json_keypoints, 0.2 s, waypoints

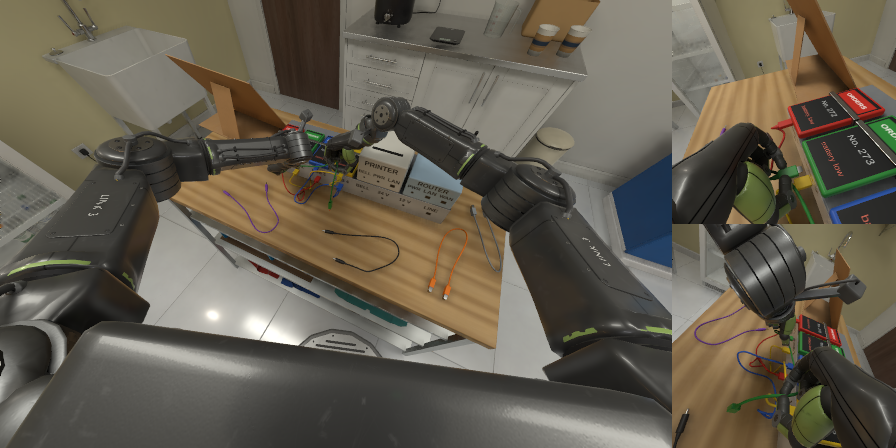R 571 66 140, -16 10 -98, 50 87 1, 0, tips 18 38 106, 19 51 108, 7 46 62, -10 44 55, -22 42 50. L 641 230 81, 42 -13 -90, -23 -97 3, 2, tips 17 -34 107, 18 -57 109, 7 -45 62, -10 -43 56, -22 -42 51. Base. Head 7 57. Camera 95 10 603, 54 7 -84, 12 -99 0
{"right": {"points": [590.4, 53.7, 258.3, 566.3, 56.8, 140.4, 576.3, 74.2, 140.5], "thumb": [18.4, 38.3, 106.0], "index": [19.3, 50.5, 107.7], "middle": [6.7, 45.5, 62.5], "ring": [-10.2, 43.6, 55.4], "little": [-22.3, 42.1, 50.5]}, "left": {"points": [590.5, 244.7, 188.9, 638.8, 218.9, 81.6, 643.9, 240.4, 81.0], "thumb": [16.9, -34.0, 106.8], "index": [18.3, -57.1, 109.1], "middle": [6.6, -45.1, 62.4], "ring": [-10.2, -43.2, 55.8], "little": [-21.8, -42.0, 50.9]}, "base": [0.0, 0.0, 0.000], "head": [0.122, 0.991]}

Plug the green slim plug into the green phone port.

{"right": {"points": [590.3, 53.6, 258.4, 566.3, 56.7, 140.4, 576.3, 74.0, 140.5], "thumb": [18.9, 47.8, 101.2], "index": [21.5, 41.1, 101.8], "middle": [6.6, 45.6, 61.9], "ring": [-10.3, 43.7, 55.0], "little": [-21.9, 42.2, 50.5]}, "left": {"points": [594.7, 242.6, 189.7, 643.5, 217.9, 82.4, 648.1, 237.4, 81.9], "thumb": [19.9, -55.8, 93.3], "index": [23.6, -36.1, 92.1], "middle": [6.6, -44.7, 62.9], "ring": [-10.5, -42.7, 56.1], "little": [-21.3, -41.8, 51.2]}, "base": [-0.1, 0.0, 0.000]}
